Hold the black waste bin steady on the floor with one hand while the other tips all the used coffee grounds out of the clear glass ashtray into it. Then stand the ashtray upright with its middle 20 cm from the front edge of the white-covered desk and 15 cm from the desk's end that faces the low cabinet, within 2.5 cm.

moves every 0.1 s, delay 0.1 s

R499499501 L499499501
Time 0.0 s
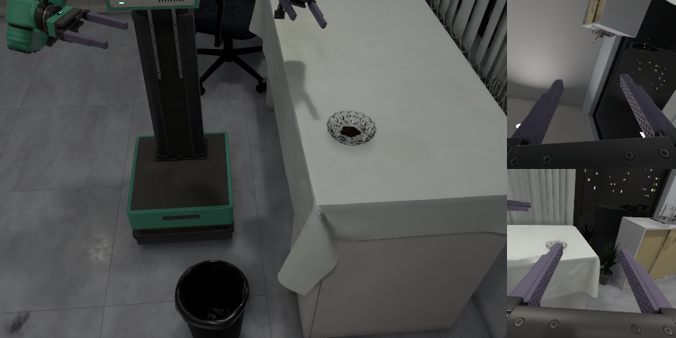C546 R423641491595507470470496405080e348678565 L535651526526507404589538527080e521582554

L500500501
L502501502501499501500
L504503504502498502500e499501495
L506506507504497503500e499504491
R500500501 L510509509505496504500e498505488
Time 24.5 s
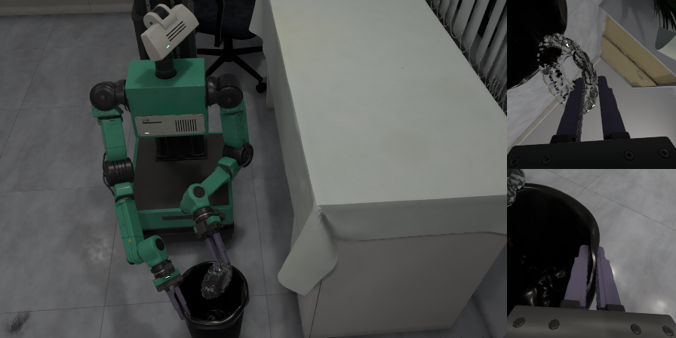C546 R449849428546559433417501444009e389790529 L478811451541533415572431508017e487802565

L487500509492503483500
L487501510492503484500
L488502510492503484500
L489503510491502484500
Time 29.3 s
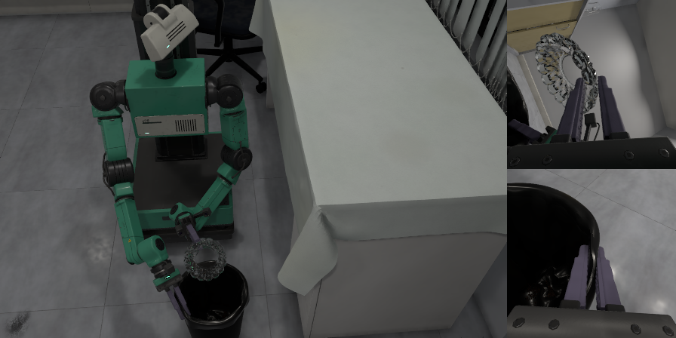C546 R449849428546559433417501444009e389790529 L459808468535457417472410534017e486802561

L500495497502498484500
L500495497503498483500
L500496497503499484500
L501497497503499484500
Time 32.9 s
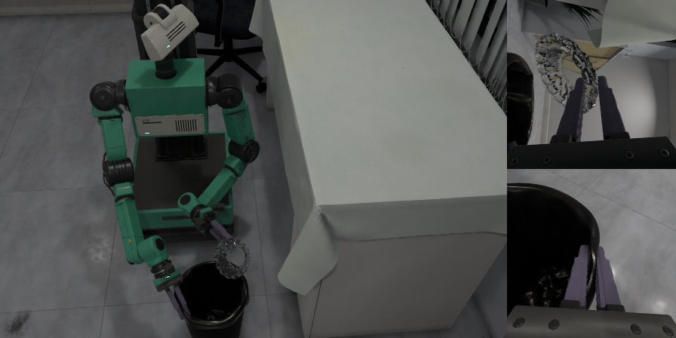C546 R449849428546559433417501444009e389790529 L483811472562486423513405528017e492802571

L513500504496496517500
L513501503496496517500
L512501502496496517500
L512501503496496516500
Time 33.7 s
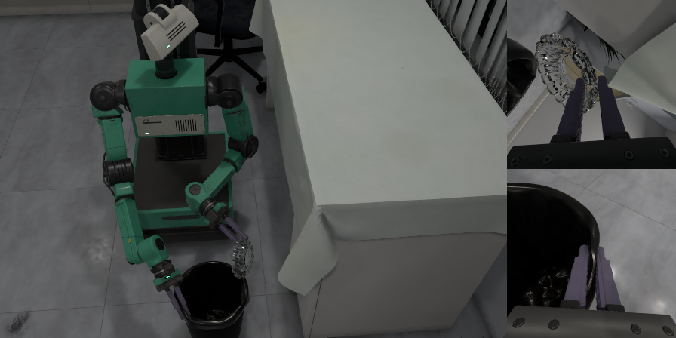C546 R449849428546559433417501444009e389790529 L495814474569518430557428538017e492802577

L509501502496496517500
L509500501496496517500
L509500500496496516500
L508500500496495516500
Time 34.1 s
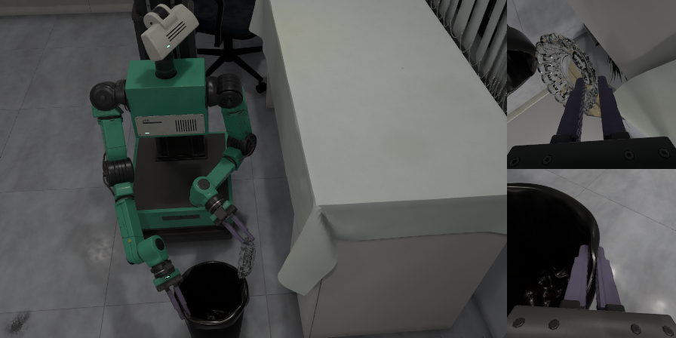C546 R449849428546559433417501444009e389790529 L499815474567533433572447545017e490803579

L507500500496495517500e496500499
L506500499496495517500e497500498
L506499499496495517500
L506499499496495517500
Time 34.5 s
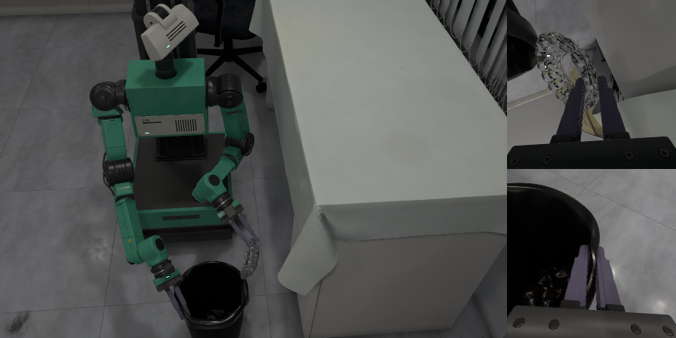C546 R449849428546559433417501444009e389790529 L502816474560548436580469552017e488803579

L505499499496495516500
L504499498496495516500
L503498498496495517500
L502498498496494517500
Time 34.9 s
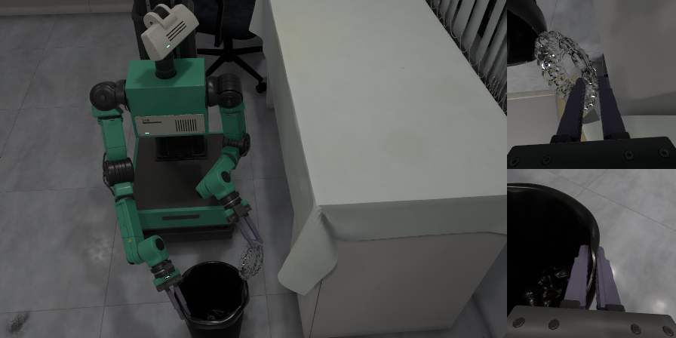C546 R449849428546558433417501444009e389790529 L505817473551560438580493559017e485803578

L502498497496494516500
L502498496496494516500
L501497496496494517500
L500497496496494517500
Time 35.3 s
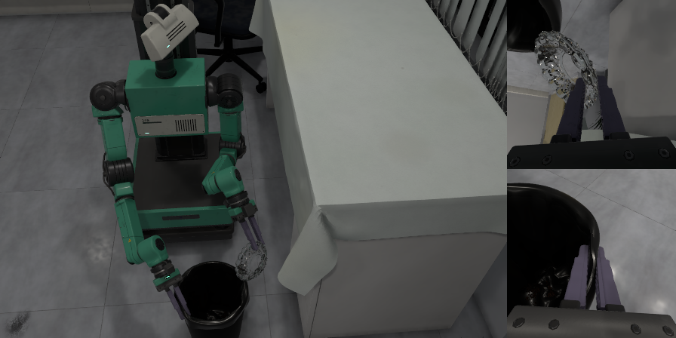C546 R449849428546559433417501444009e389790529 L506817471539569439574516566017e481803575

L499497496497494516500
L498496495497494516500
L498496494496494517500
L497495494496494517500
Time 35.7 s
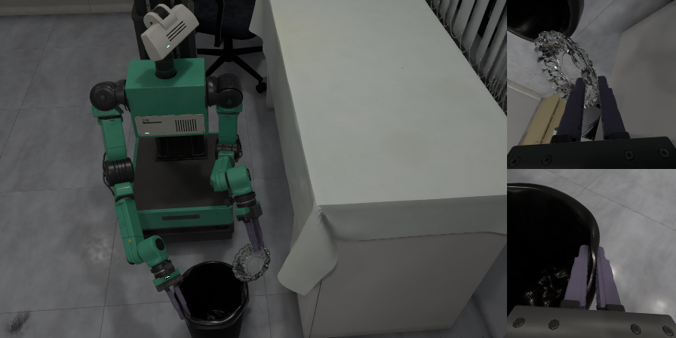C546 R449849428546559433417501444009e389790529 L506817469525576440560536571017e477803569

L496495494496494516500
L496495493496494516500
L495495494497494515500
L496495494498495512500
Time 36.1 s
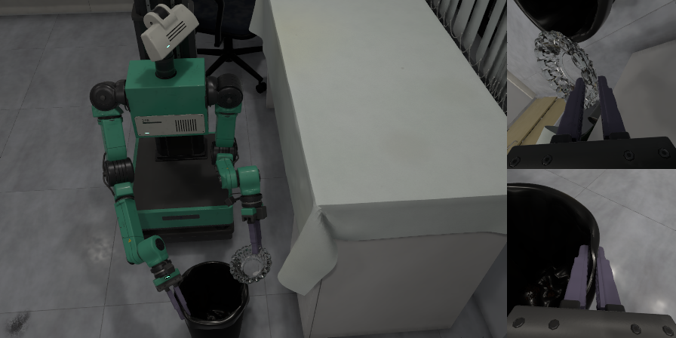C546 R449849428546559433417501444009e389790529 L504816466510578438542553574017e473802563

L497495495498496510500
L498496498498497506500
L499497500
hold
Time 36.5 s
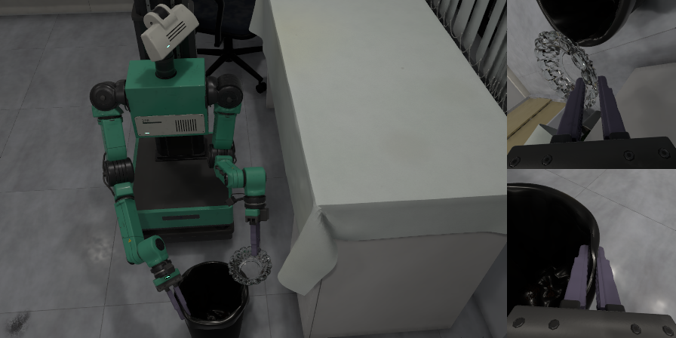C546 R449849428546559433417501444009e389790529 L503815464503578438528559575017e471801559

hold
hold
hold
hold
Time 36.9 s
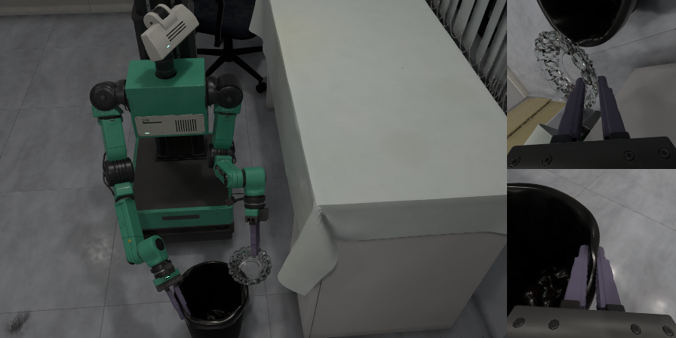C546 R449849428546559433417501444009e389790529 L503815464503578438528559575017e471801559

hold
hold
hold
hold
